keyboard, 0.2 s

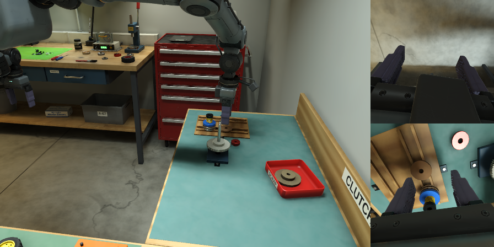R 154 444 918, 0 100 0, -24 0 -97, 64. L -734 489 1151, 0 100 0, 95 0 -30, 94. Base. Camera 522, 0 46 89, 100 0 0

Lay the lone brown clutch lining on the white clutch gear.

R> d5 f20 w16 q4
